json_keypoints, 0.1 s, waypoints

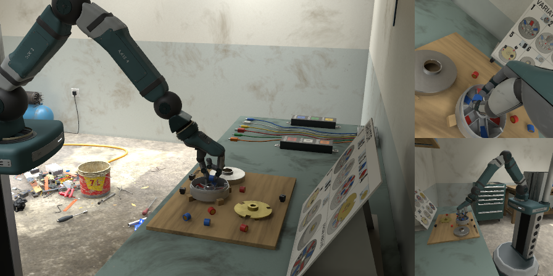R 645 4 886, 2 12 -99, 98 -19 0, 2, tips 16 34 124, 16 59 125, 6 44 67. Base. Camera 773 -1189 1382, -11 95 -31, 99 12 0
{"arm": {"points": [642.7, -10.3, 1005.3, 633.9, 6.0, 886.2, 656.0, 1.8, 886.1], "thumb": [15.6, 33.9, 124.3], "index": [15.7, 58.8, 125.4], "middle": [6.2, 44.0, 66.6]}, "base": [0.0, 0.0, 0.000]}

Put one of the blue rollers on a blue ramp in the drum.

{"arm": {"points": [642.8, -10.3, 995.3, 635.1, 5.7, 876.2, 654.8, 2.0, 876.1], "thumb": [17.1, 40.0, 123.1], "index": [16.2, 53.1, 123.8], "middle": [6.1, 43.8, 67.4]}}
